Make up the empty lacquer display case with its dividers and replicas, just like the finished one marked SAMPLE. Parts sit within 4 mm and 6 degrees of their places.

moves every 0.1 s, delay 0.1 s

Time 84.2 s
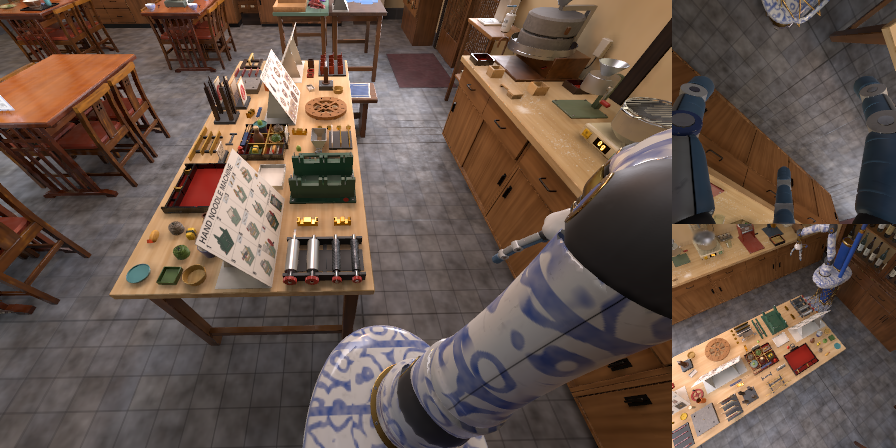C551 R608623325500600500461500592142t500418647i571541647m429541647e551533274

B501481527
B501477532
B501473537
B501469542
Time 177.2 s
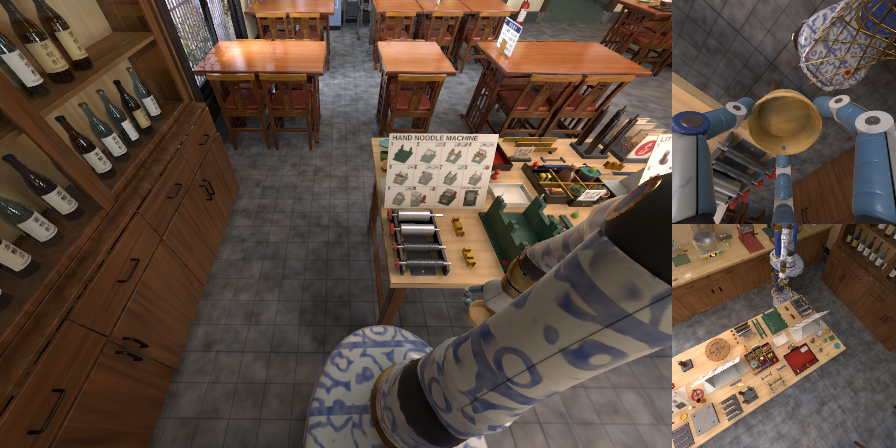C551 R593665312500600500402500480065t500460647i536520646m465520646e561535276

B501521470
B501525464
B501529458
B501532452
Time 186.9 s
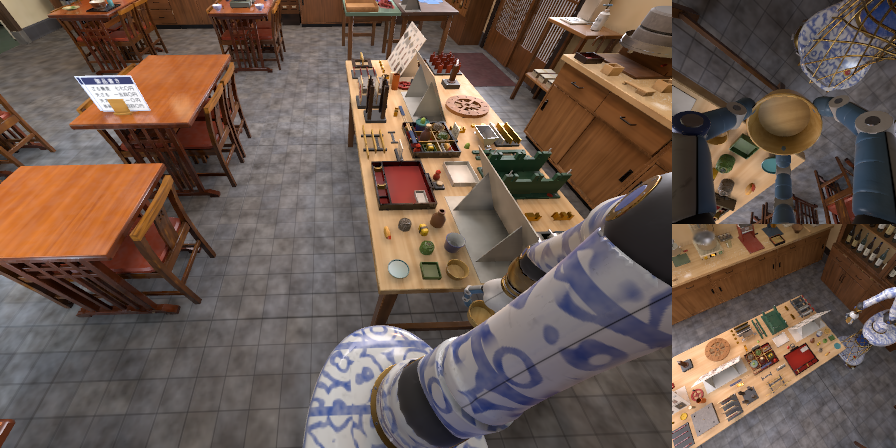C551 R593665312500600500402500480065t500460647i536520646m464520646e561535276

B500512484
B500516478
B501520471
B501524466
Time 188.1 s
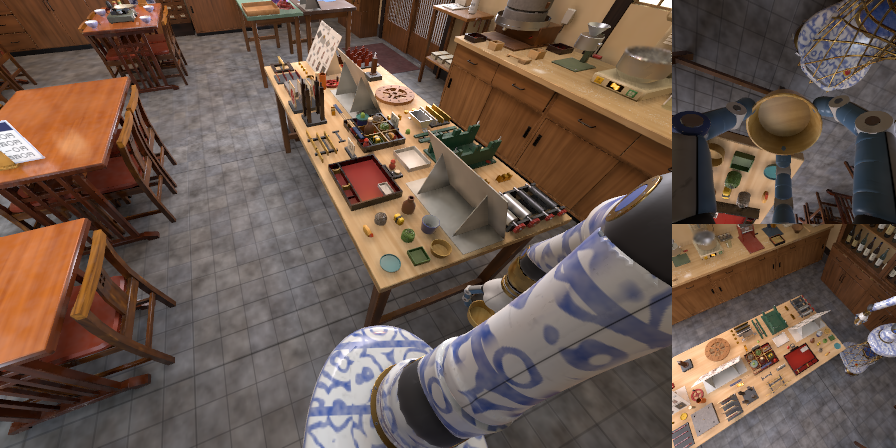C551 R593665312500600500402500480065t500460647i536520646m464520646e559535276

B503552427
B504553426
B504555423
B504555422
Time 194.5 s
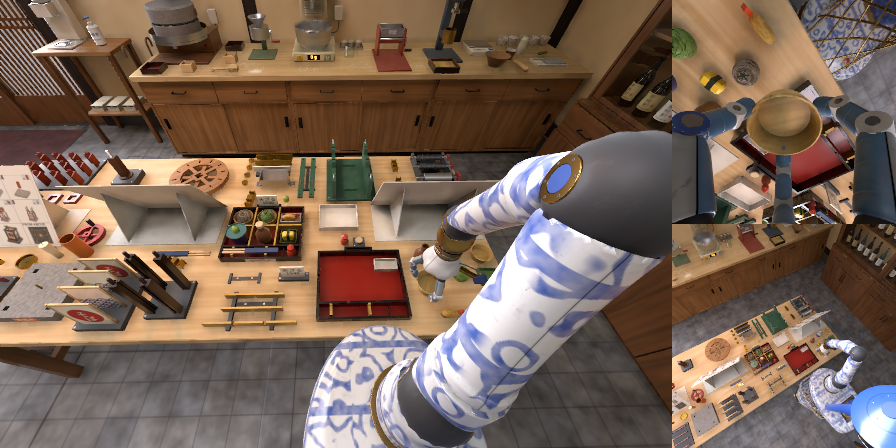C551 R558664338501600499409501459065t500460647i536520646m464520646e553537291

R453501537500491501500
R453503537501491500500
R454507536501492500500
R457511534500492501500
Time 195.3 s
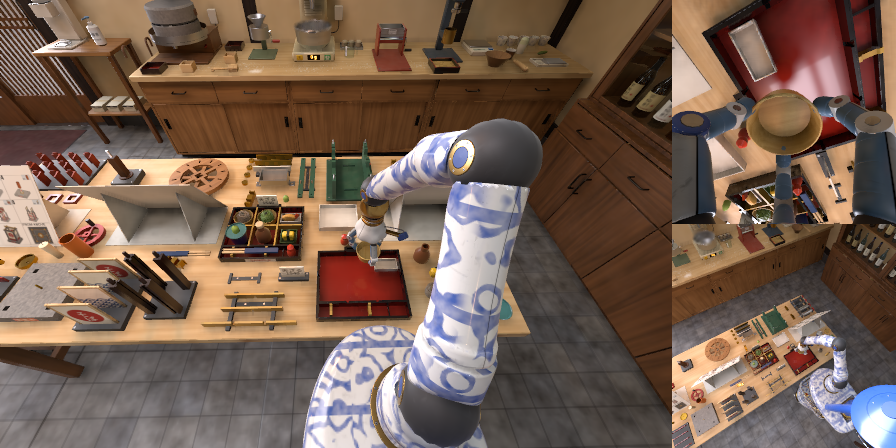C551 R521676367501600499421500439065t500460647i536520646m464520646e544554320

R496532504
R500522501
R501511500
R501502500501500500500
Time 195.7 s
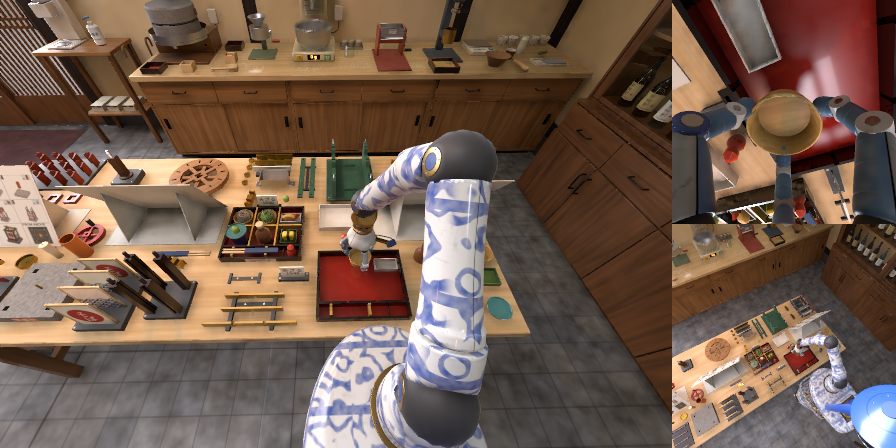C551 R519688369501600499422500438065t500460647i536520646m464520646e543560327

hold
hold
R501500500
hold
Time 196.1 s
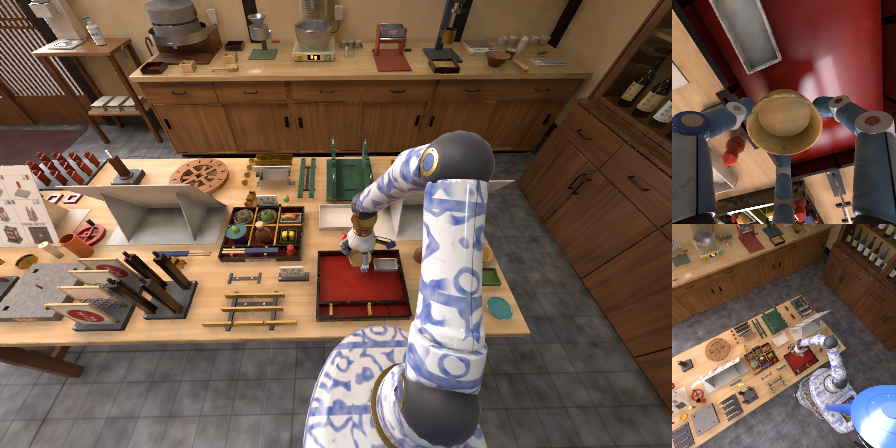C551 R519688369501600500422500438065t500460647i536520646m464520646e543560326

hold
hold
R500506501500501500500
R500514503500502499500
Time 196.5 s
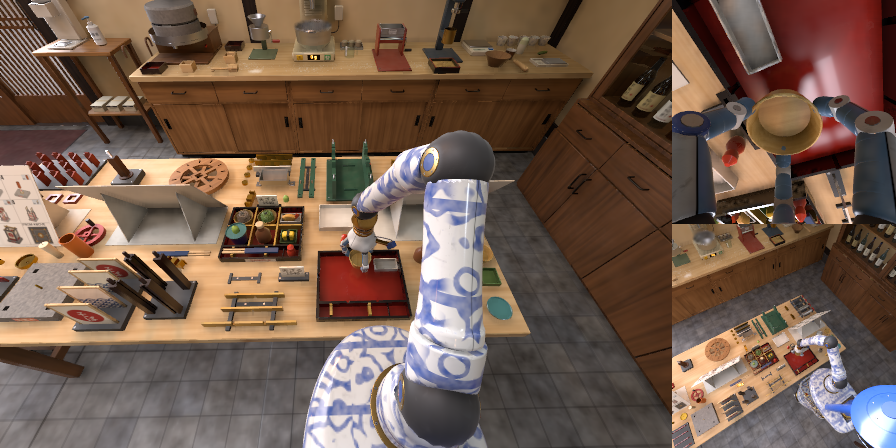C551 R519689369501600500421500438065t500460647i536520646m464520646e543561327

R500518502
R500518500
R500515499
R500510500
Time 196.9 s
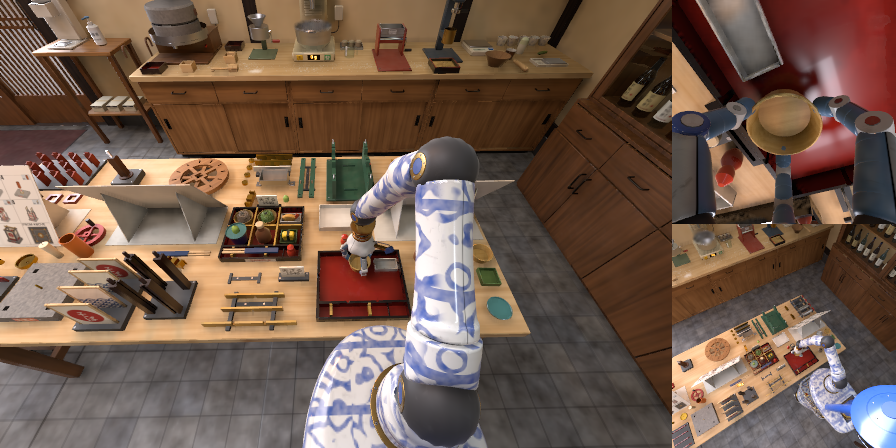C551 R519697369501600499421501439065t500460647i536520646m464520646e541566331

R500505500
hold
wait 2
R500500500t500505499i494497499m505497499
Rt500499500i499500500m501500500
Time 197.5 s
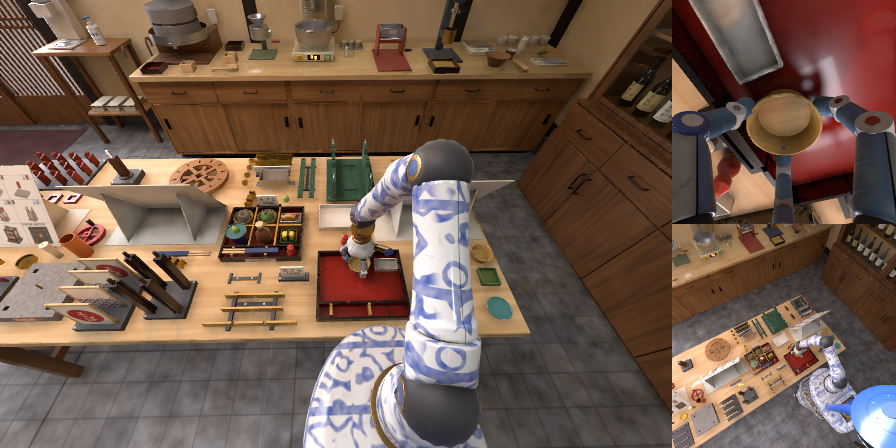C551 R519699369502600499421501439065t500459647i536520646m464520646e540567332

Ri501500500m499500500
R500500500t500499500i501500500m499501500
Rt500498500i502501500m498501500
R500499500t500497500i502501500m498501500
R500492500t500494500i505503500m496503500
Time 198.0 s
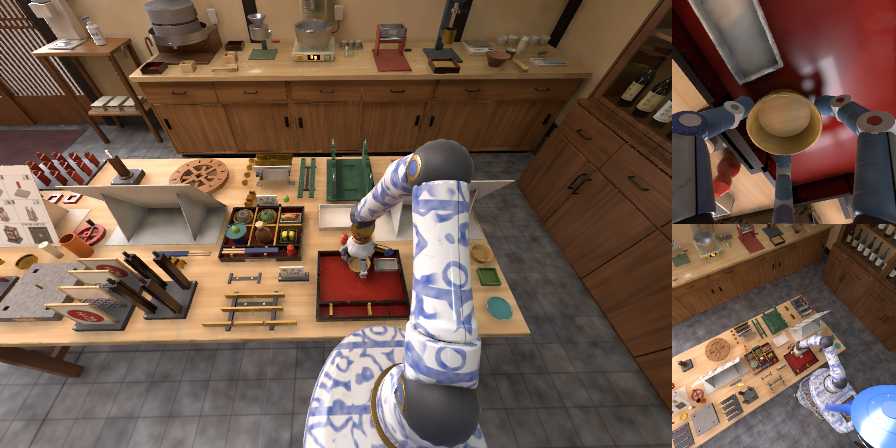C551 R519699369502600499421501439070t500457647i538521647m462521647e540567332

R500484500t500496500i503503500m496503500
R500480500i502502500
R500482499
R500489500
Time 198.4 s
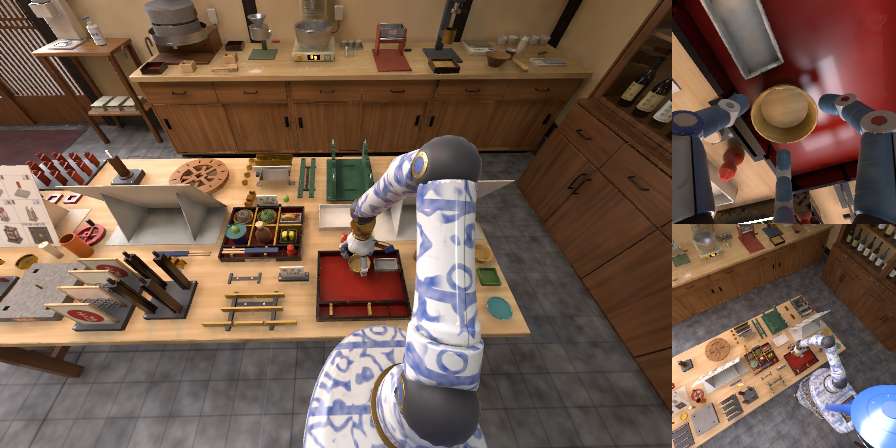C551 R519692369502600500421501439079t500452647i541524647m459523646e542562328

hold
hold
hold
hold
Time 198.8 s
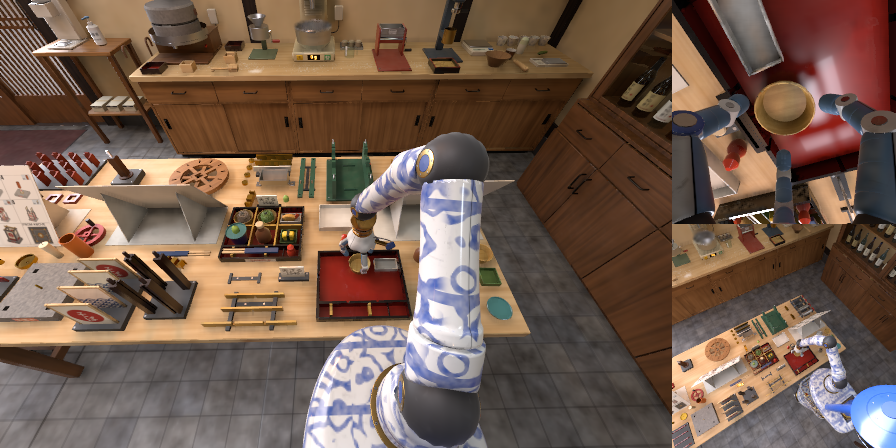C551 R519690369502600500421501439079t500452647i541524647m458524646e542561328

R502492500t500495500i505503500m496503500
R506484500500501500500
R521481501500506500500t500496500
R538482503500510500500
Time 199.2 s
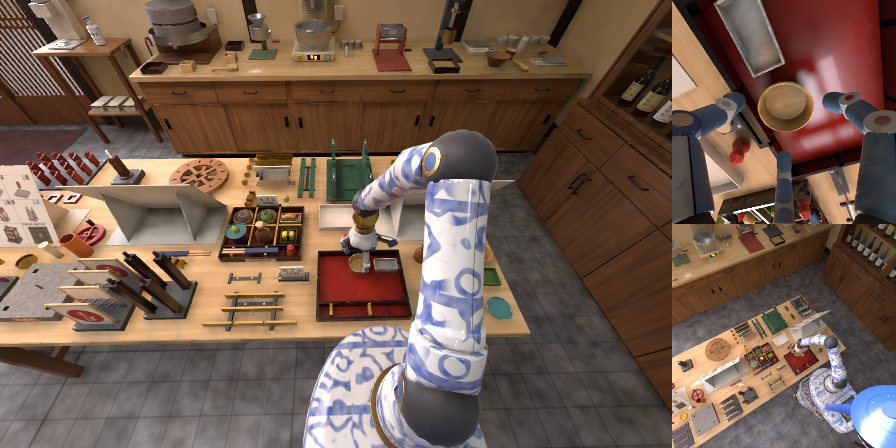C551 R523684370502600500418501442088t500448647i546526647m455526647e545558324

R551487504500513501500
R557492504500516501500
R560496505500517500500
R561498505500516500500
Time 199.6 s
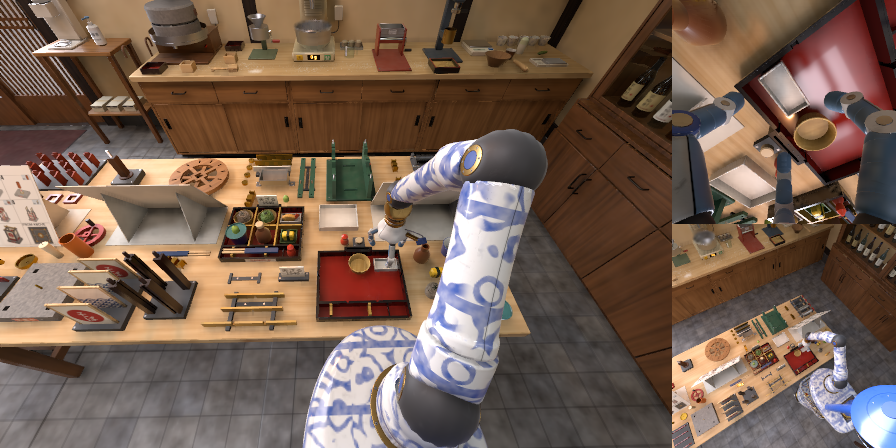C551 R548680372500600500407500462089t500447647i546526647m455526646e557556319

R561499504500516500500
R561500504500517499500
R560500505500517499500
R560500505501516500500
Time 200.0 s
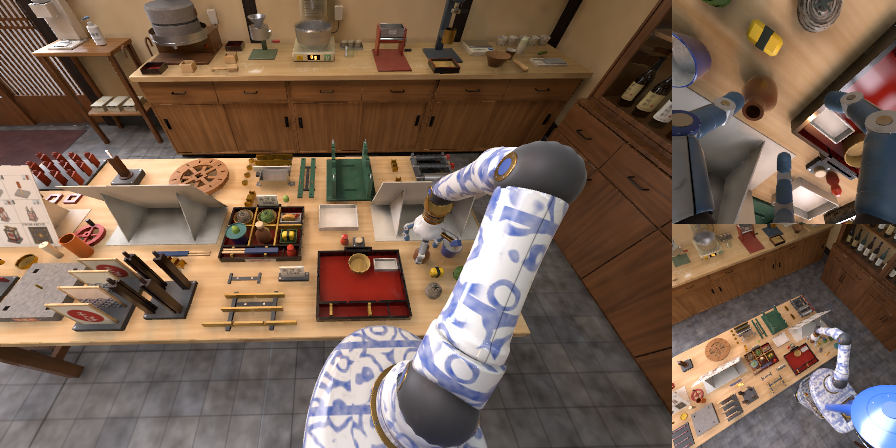C551 R575680374500600499401500487089t500447647i546526647m455526646e569559317

R561500504501516500500
R561500505500516499500
R559501505500516499500
R558503505501516499500
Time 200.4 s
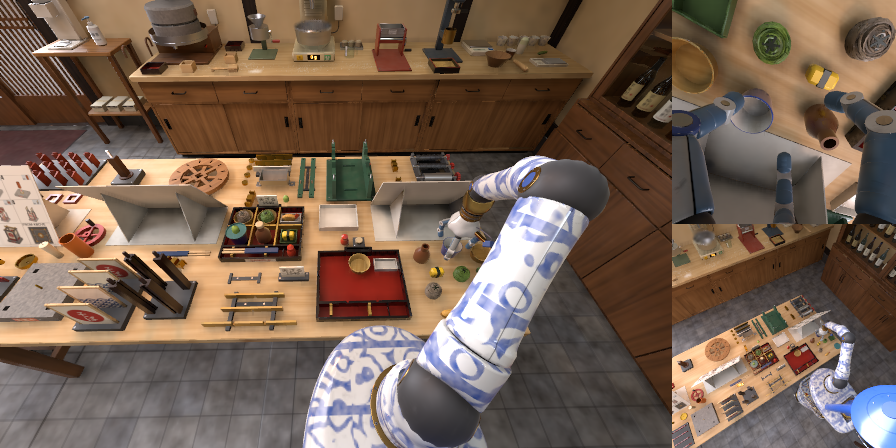C551 R602680377500600499401500512089t500447647i546526647m455526646e580567317

R556507504501516500500
R553511504500515500500
R544519504500512499500
R533526503501509499500
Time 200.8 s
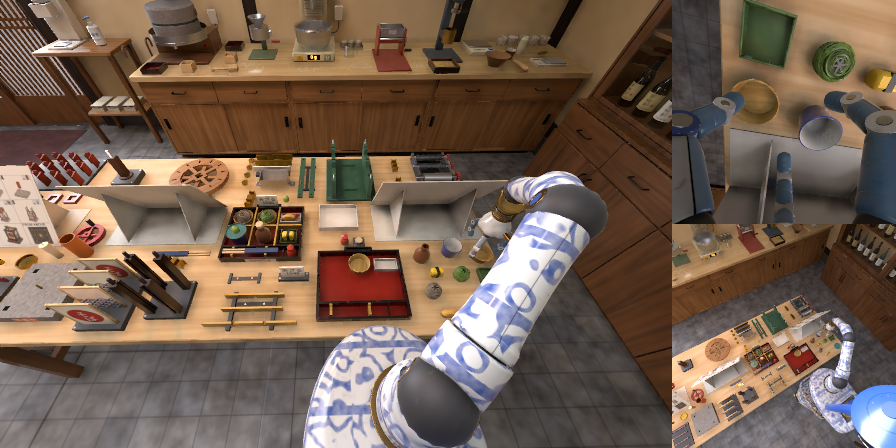C551 R625686378499600499406499534089t500447647i546526647m455526646e590581319

R518525502501505499500
R506520501
R500511501
hold
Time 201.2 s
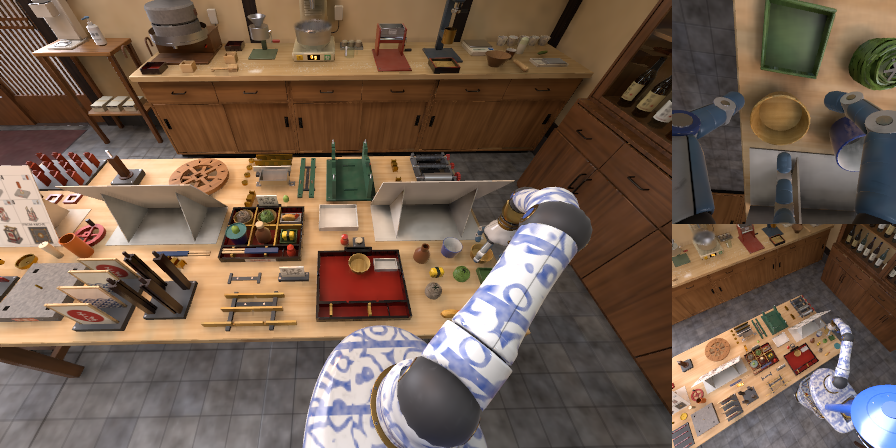C551 R630694379499600500408500538089t500447647i546526647m455526646e593589320

hold
hold
hold
R499500500
hold
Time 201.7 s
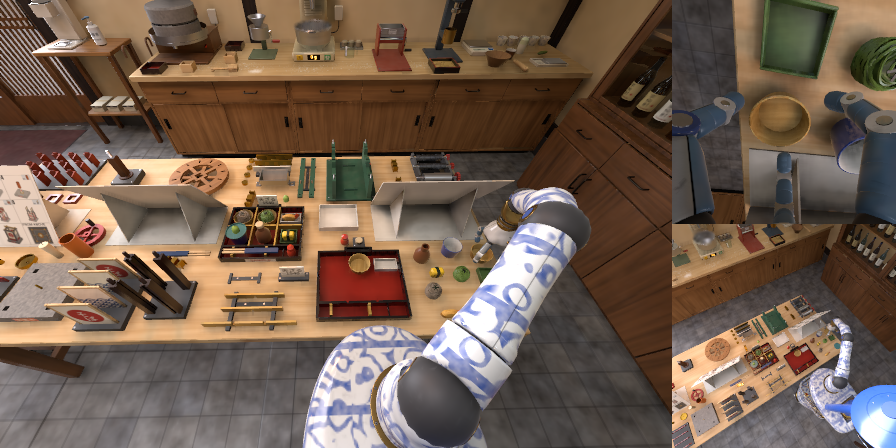C551 R630694379500600500408500538089t500447647i546526647m455526646e592589320

R499500500
hold
hold
R502505506
R504510511
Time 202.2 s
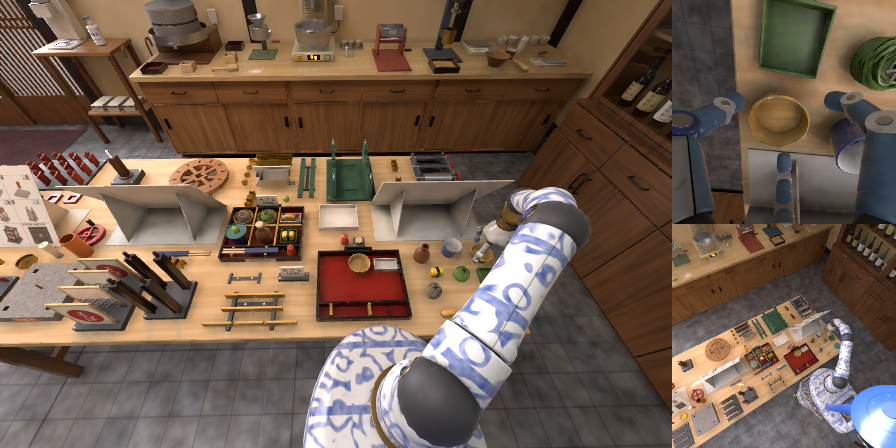C551 R630695380500600500407500538089t500447647i546526647m455526646e593591321

R504514509
R502514504
R501509501
hold
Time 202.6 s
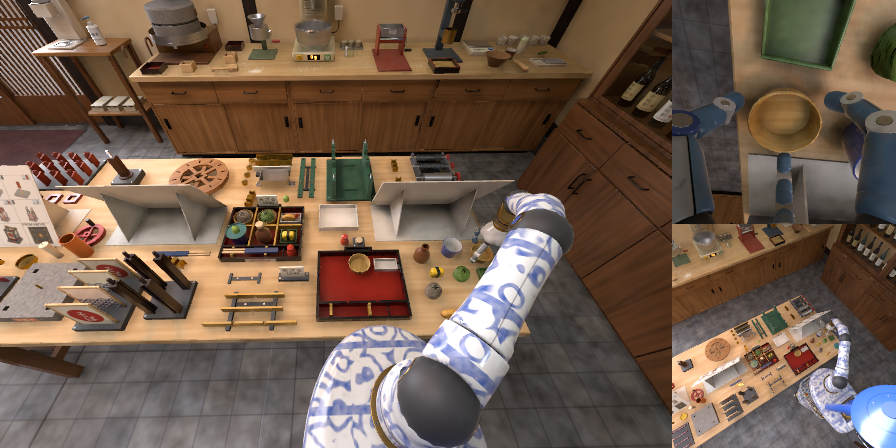C551 R631701383500600500407500538089t500447647i546526647m455526646e593597323

hold
Rt500503500i497499500m502498500
Rt500508500i493496500m507496500
Rt500512500i489494500m510494500
Rt500512500i490494500m510494500
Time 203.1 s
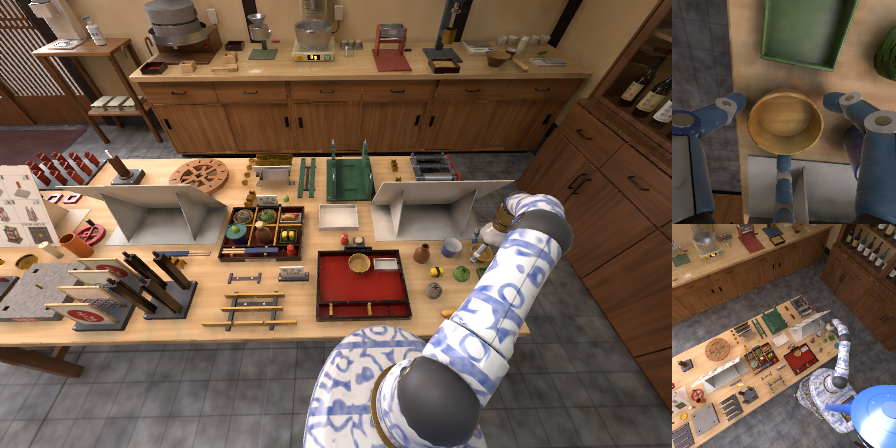C551 R631701383500600500407500538079t500453647i542524647m459524646e593597323

Rt500503500i497498500m503498500
Rt500503499i496497499m505497499
Rt500506498i491494498m509495498
Rt500509498i488493497m512493497
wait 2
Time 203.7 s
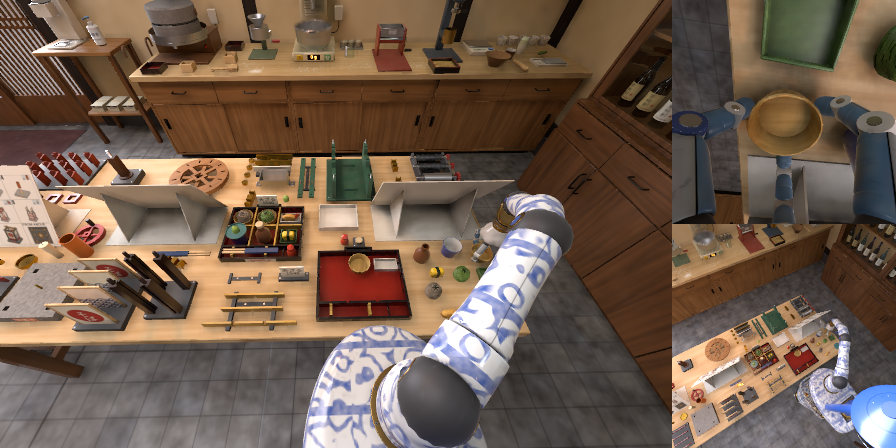C551 R631701383500600500407500538067t500459646i537521646m464521646e593597323

R500490500
R499478500
R499463499
R495452499
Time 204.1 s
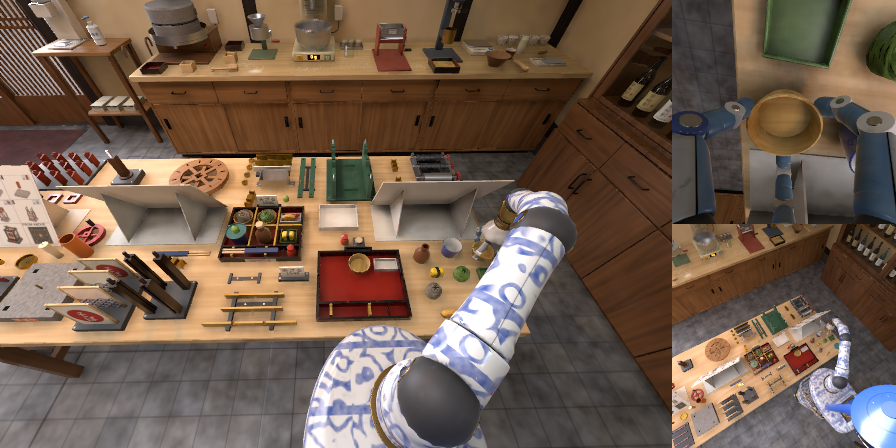C551 R631694382500600500407500538067t500459646i536521646m464520646e592590321

R476455498500497500500
R455464496500493500500
R442477495499492501500
R436488495499491501500
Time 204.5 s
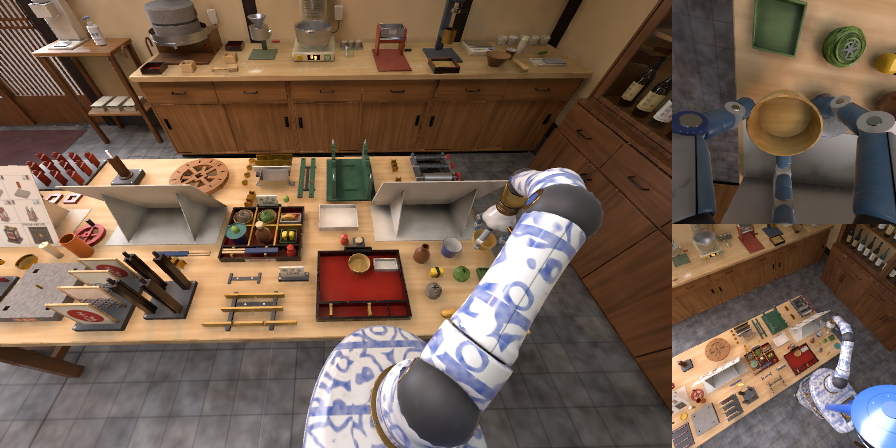C551 R617676381501600501405500532067t500459646i536521646m464520646e583571317

R435495495499491501500
R434498494499491501500
R433499494499490501500
R434500494500490501500
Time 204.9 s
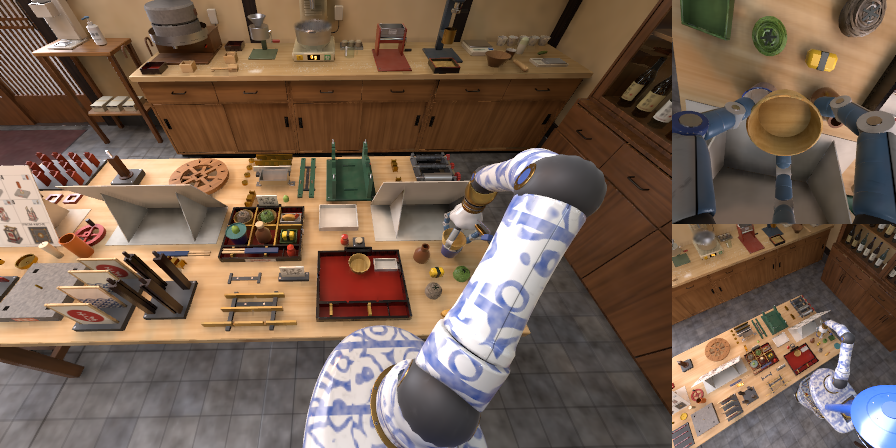C551 R588674378500600500402500518067t500459646i536521646m464520646e570559316

R435500494500491501500
R434500494499491500500
R434500494499491500500
R435500495500491501500
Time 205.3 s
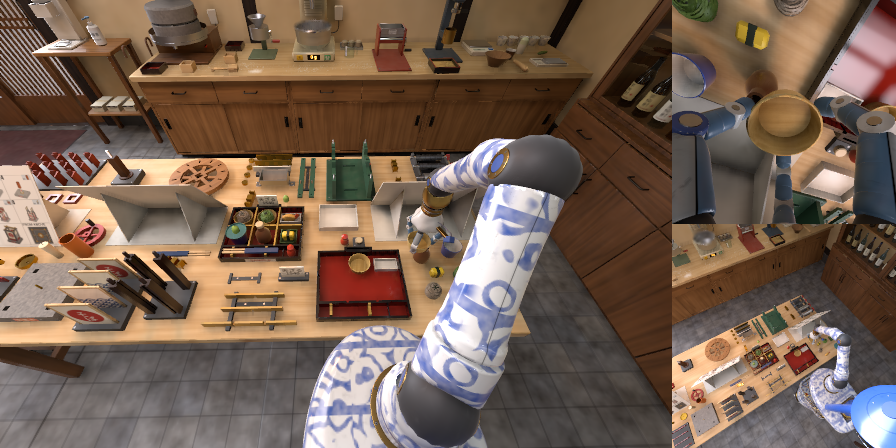C551 R559674376501600500400501504067t500459646i536521646m464520646e557554317

R436499494500491501500
R435500494500491501500
R435501494499491501500
R436502495499491500500
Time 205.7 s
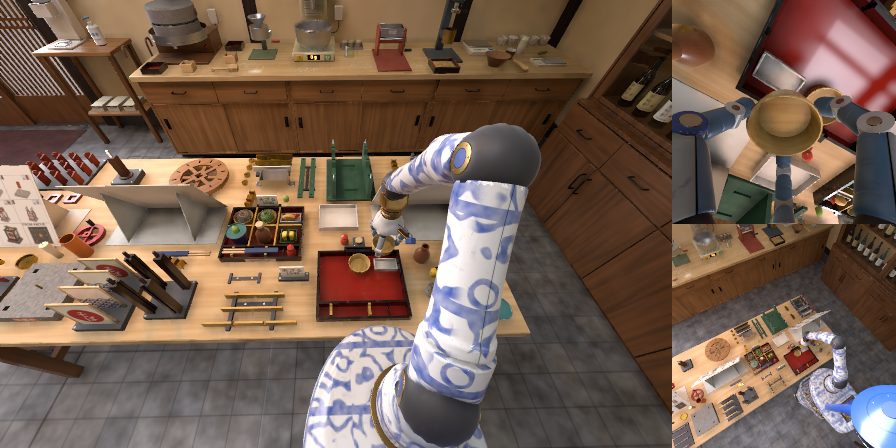C551 R530675373500600500400500490067t500459646i536521646m464520646e544553319

R439506495500491500500
R443511495500492501500
R451519496500494501500
R462527497501495501500
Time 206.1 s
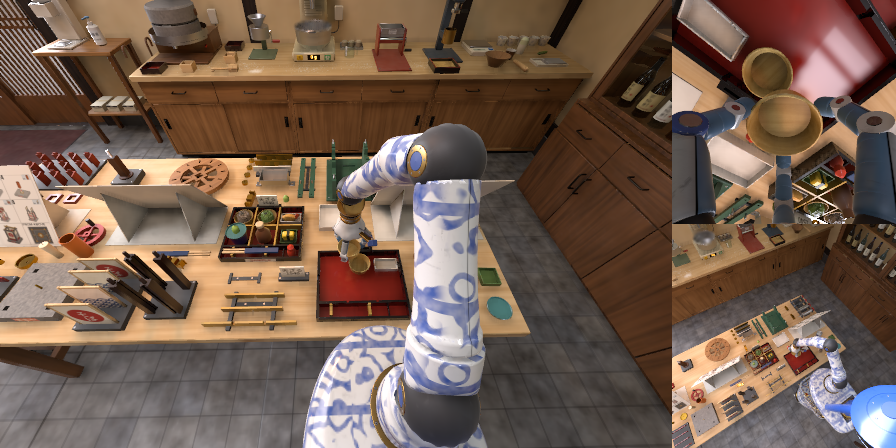C551 R503678370500600499402500478067t500459646i536521646m464520646e531557324

R478527498501497501500
R493521499
R500511500
R501503500500500500500
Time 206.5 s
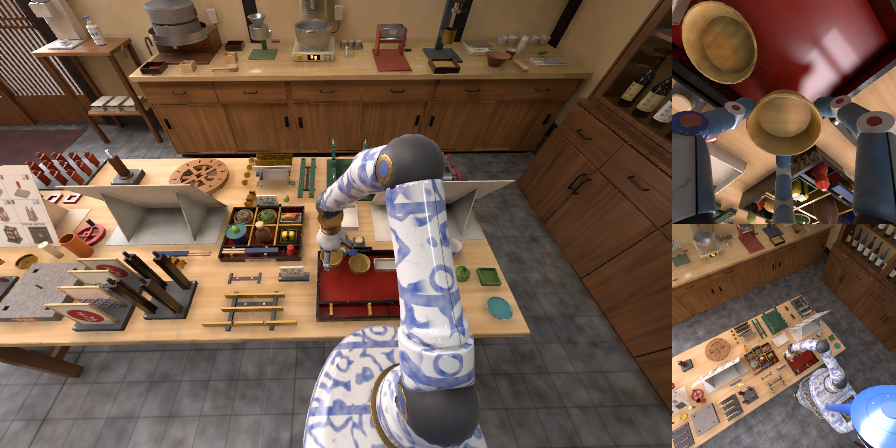C551 R495689369500600500403500474067t500459646i536521646m464520646e527563328

hold
Rm511495498
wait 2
R500506499
R500512498499500499500
